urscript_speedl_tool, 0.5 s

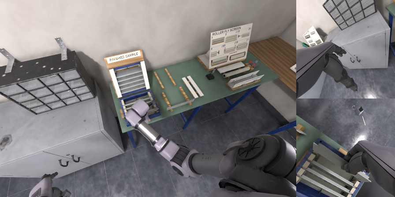R -34 804 379, -19 72 67, 27 69 -67, 0, tips 15 39 124, 21 52 126, 5 52 125, -12 43 56, -28 40 51. L -378 670 -27, 0 100 0, 74 0 -67, 96, tips 15 12 123, 26 -105 124, 5 -106 125, -16 -106 122, -40 -102 103. Base. Head -48 58. Camera 887, 0 85 53, 100 0 0

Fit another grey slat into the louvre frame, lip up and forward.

speedl(in_tool([-0.004, 0.003, 0.035, 0.02, -0.02, -0.01]), a=5) # right
rq_move(255) # right
set_thumb([0.000, 0.000, 0.000]) # right
set_index([0.000, 0.000, 0.000]) # right
set_middle([0.000, 0.000, 0.000]) # right
set_ring([0.000, 0.000, 0.000]) # right
set_little([0.000, 0.000, 0.000]) # right
speedl(in_tool([0.000, 0.000, 0.000, 0.00, 0.00, 0.00]), a=5) # left
rq_move(0) # left
set_thumb([0.000, 0.000, 0.000]) # left
set_index([0.000, 0.000, 0.000]) # left
set_middle([0.000, 0.000, 0.000]) # left
set_ring([0.000, 0.000, 0.000]) # left
set_little([0.000, 0.000, 0.000]) # left
set_base([0.000, 0.000, 0.000])
set_head([0.00, 0.00])
